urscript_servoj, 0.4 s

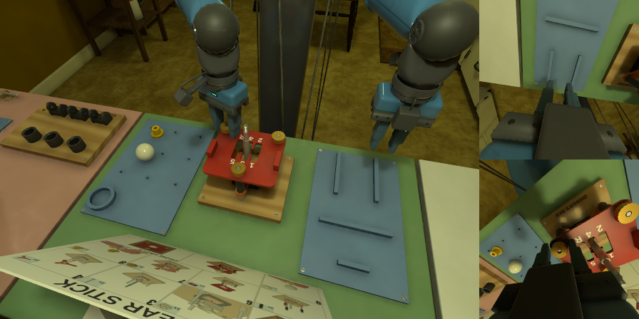R joints -34 -10 104 -1 -95 -124, 325 -54 130, 0 -1 -100, 38 92 -1, 39. L joints 15 -18 115 0 -96 -15, 312 276 147, 0 0 -100, -1 -100 0, 24. Torso joints 830. Base. Camera 738 123 558, -59 -22 -77, -28 96 -6
servoj([-0.5911, -0.1710, 1.8223, -0.0109, -1.6538, -2.1609]) # right
rq_move(151) # right
servoj([0.2549, -0.3217, 2.0007, 0.0005, -1.6809, -0.2631]) # left
rq_move(191) # left
set_torso([0.830])
set_base([0.000, 0.000, 0.0000])

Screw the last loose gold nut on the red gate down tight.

servoj([-0.5868, -0.1742, 1.8240, -0.0059, -1.6493, -2.9044]) # right
rq_move(202) # right
